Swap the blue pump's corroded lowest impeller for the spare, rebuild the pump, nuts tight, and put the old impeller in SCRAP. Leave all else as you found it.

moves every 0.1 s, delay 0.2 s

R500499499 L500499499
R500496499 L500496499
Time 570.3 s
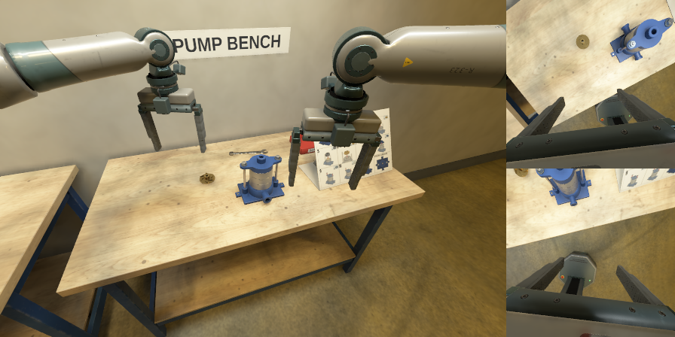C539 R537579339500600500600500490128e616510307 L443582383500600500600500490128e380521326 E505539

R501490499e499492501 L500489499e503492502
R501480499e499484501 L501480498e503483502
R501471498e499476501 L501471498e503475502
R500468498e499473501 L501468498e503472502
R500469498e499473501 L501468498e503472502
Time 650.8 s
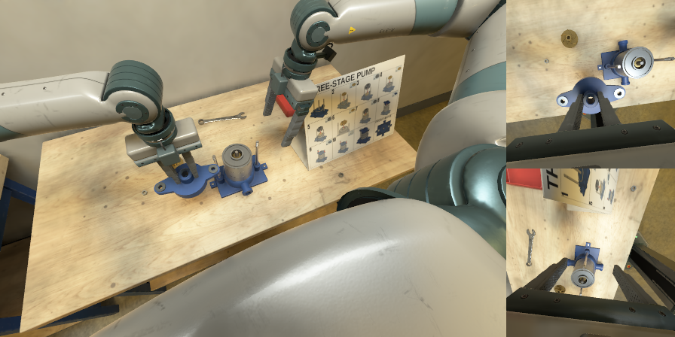C560 R510610352483598494537500407112e605537356 L451616316500600501593499537035e369552292 E472560

R455536485499500503500 L459551488e475530460
R474556491 L475562492e487536472
R490565496 L487565495e497539482
R499564499 L496564498e503539489
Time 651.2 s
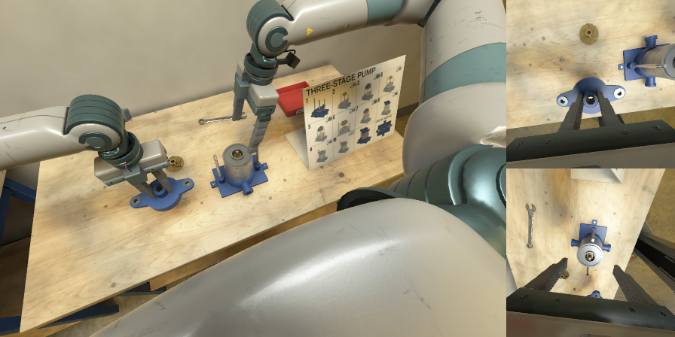C560 R489611346479597492537500407112e586536367 L433629311501600500593499537035e356559276 E472560

R502559499 L499556498e506534493
R502555498 L501546498e506528495
R501551498 L501534498e506521497
R501548499 L500523499e505515498
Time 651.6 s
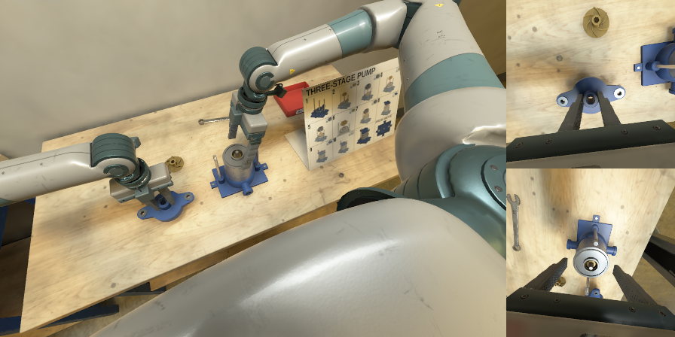C560 R485632346478597491537500407112e581548368 L429650310500600500593500537035e355572270 E472560

R500541499 L500514499e503509499
R501531499 Le502504500
R501519499 L501500499
R500509499
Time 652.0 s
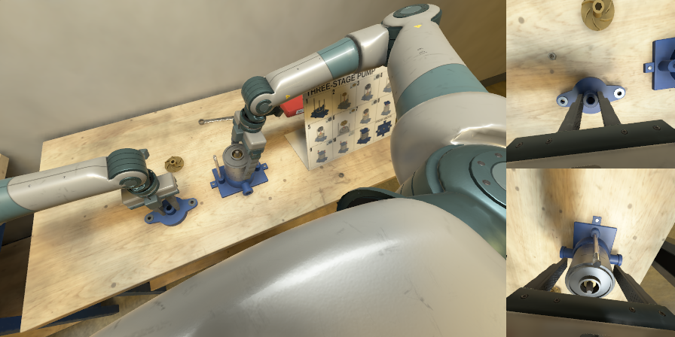C560 R486648346478597491537500407112e580557368 L429661310500600500593500537035e356578269 E472560

R500503499
hold
hold
hold
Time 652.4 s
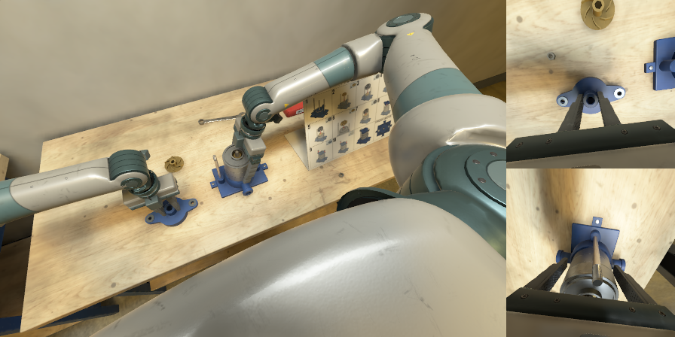C560 R485653346478597491537500407112e579560368 L429661310500600500593500537035e356578269 E472560

L500500499
hold
L500501499
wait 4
L500497499
hold
hold
hold
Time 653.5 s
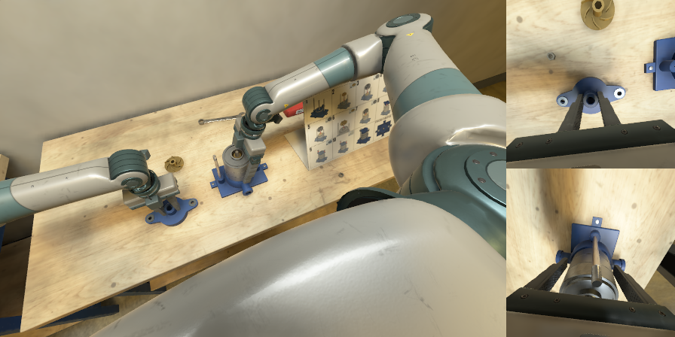C560 R485653346478597491537500407112e579560368 L429661311500600500593500537035e356578270 E472560

L500496499
hold
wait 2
R500499498500500500460 L500500499500500500515
R500499498500500500460 L501501499
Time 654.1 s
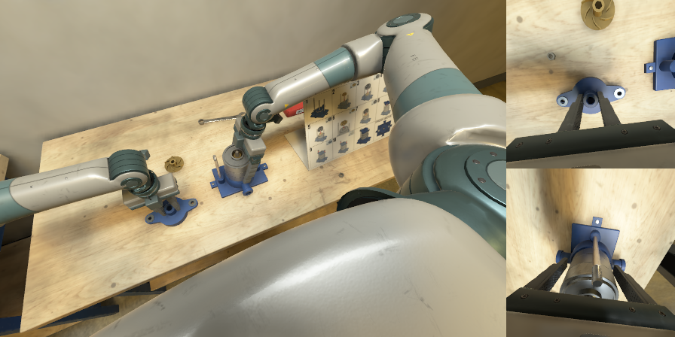C560 R486653346478597491537500407112e579560368 L429661310500600500593500537035e356578269 E472560

R500499498500500500460 L500503498
R500499499500500500490
R500498499500500500490
R500492499500500500490 L500498498
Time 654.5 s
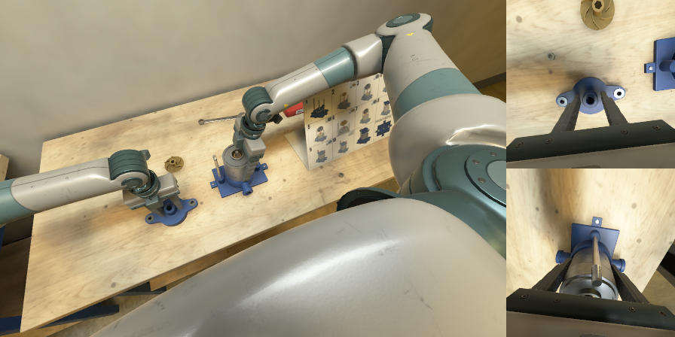C560 R485653346478597491537500407095e579560368 L429662311500600500593500537050e356578270 E472560

R500485499 L500495498
R500477499 L501493499
R499468498 L501492499
R499459498 L500492498
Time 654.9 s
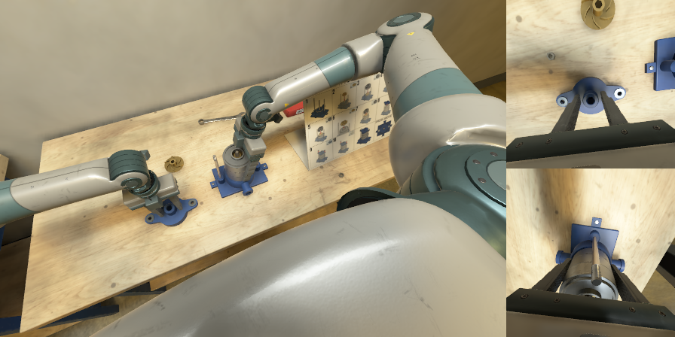C560 R486652345478597491537500407095e579560367 L429661310500600500593500537050e356578269 E472560

R500446498 L500492498
R500441498e508466501 L500492498
R500439499 L500493498
R500441499 L500493498
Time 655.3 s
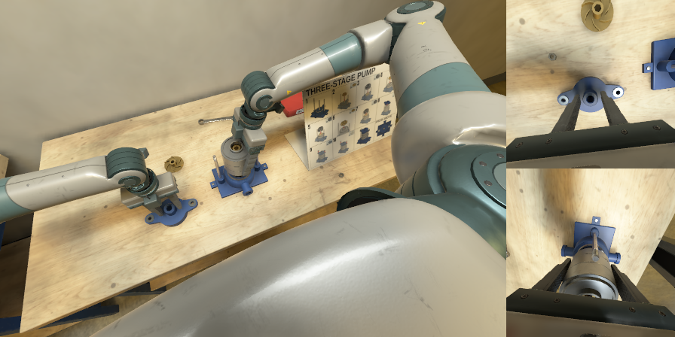C560 R486640345478597491537500407095e581555368 L429659310500600500593500537050e356577269 E472560

R500442499 L501488498
R501441502 L506471498
R504444508e510472496 L514455497e500488508
R509451522e517477493 L531450496e512476528
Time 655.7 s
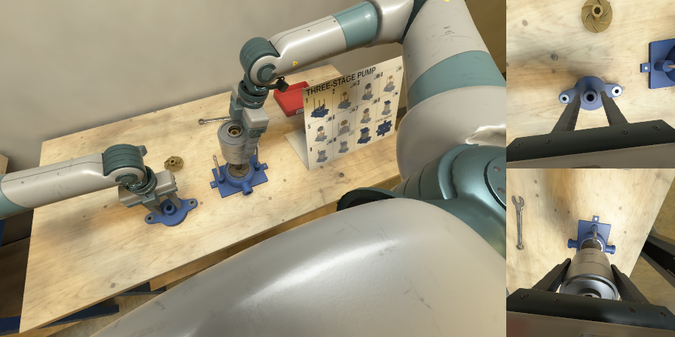C560 R486623345478597491537500407095e582544368 L429656310500600500593500537050e356576269 E472560

R516463536e524482490 L547456494
R521477549 L562465494
R525488557 L570472496
R526494560 L572474502
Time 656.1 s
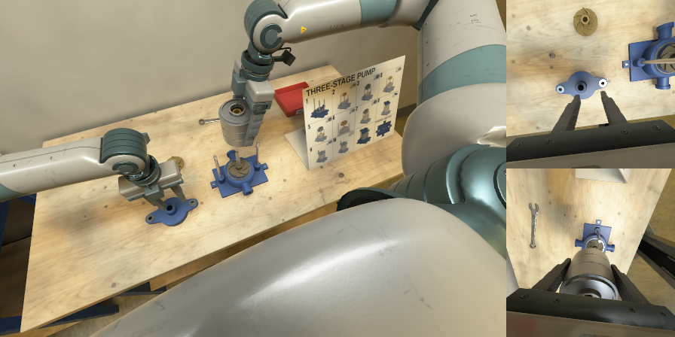C560 R489610353479597491537500407095e587537366 L439642309500600500593500537050e359570277 E472560

R526496560501500501500 L571475511
R526496560 L564474524
R525497560e508503496 L557474536
R526497560e504504498 L546474550
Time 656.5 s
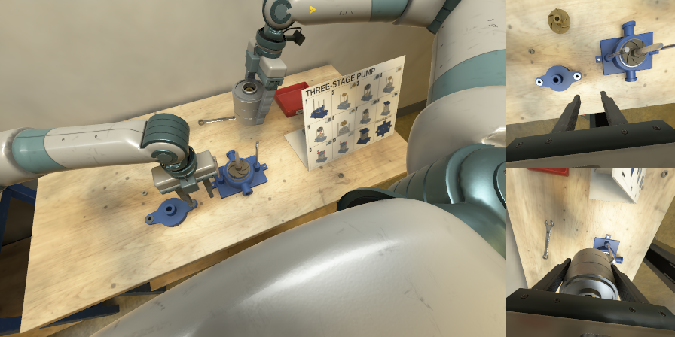C560 R497610372478597490537499407095e594538362 L462634311500600500593500537050e376568294 E472560

R526497560e500502500 L538475558
R525497559e498502501 L530476563
R523496554e494501503 L525478561
R519496544e494502503 L519482550
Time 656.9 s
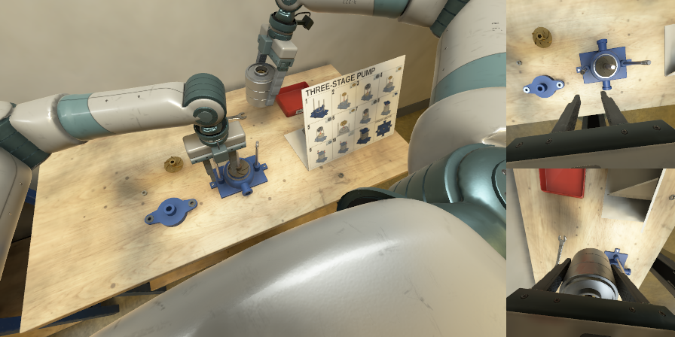C560 R506611392478597491537499407095e597539361 L477626327500600499593501537050e393563306 E472560

R514494532e494502503 L513486537
R508493518e494500503 L506491520
Re496500502 L502495509
hold
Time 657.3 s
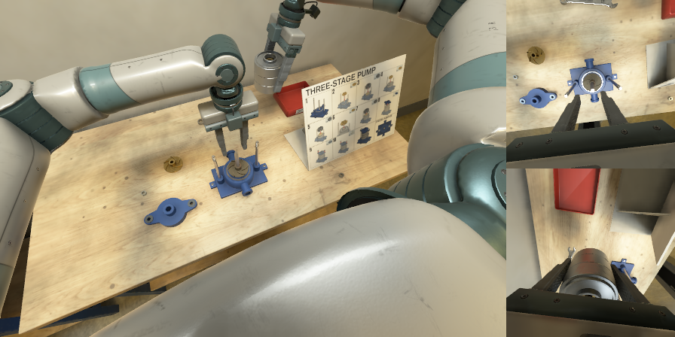C560 R512612406478597491537500407095e596539361 L483620342500600499593501537050e403558311 E472560

hold
hold
hold
hold
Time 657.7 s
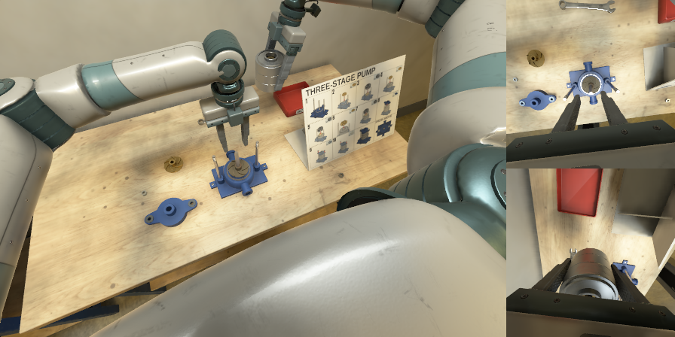C560 R512612407478597492537500407095e595540361 L484620344500600500593500537050e405557312 E472560

hold
R499492497 L500498496
R498492496500500501500
hold
hold
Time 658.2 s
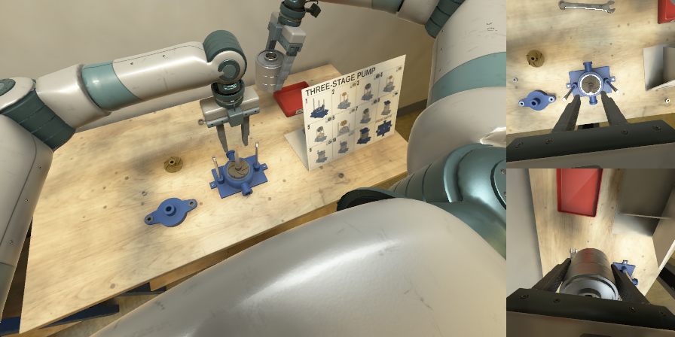C560 R512612407478597492537500407095e595540361 L484620344500600500593500537050e405557312 E472560

R500493498
hold
L499499498500500500486
L499504498
L500514498
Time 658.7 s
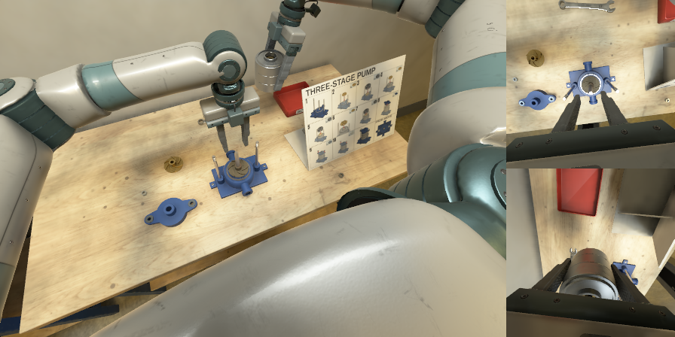C560 R512611407478597492537500407095e595540361 L484620344500600500593500537050e405557312 E472560

L500526498
L500537498501500500500
L500544498e503526496
L500548497e503528495
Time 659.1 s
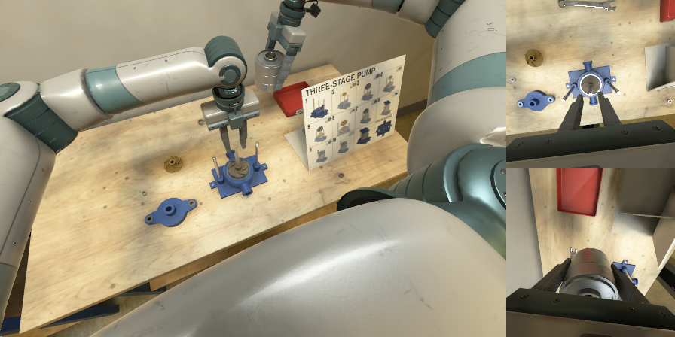C560 R512611407478597492537500407095e595540361 L484624344500600500593500537036e405559312 E472560

L500548497e504527495
L500545498e505526495
L499537498
L499527498
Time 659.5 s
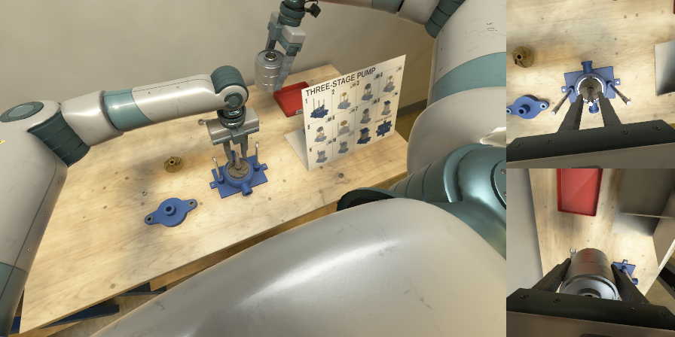C560 R512611407478597492537500407095e595540361 L484639344500600500593500537036e406568310 E472560

L499516498
hold
hold
hold
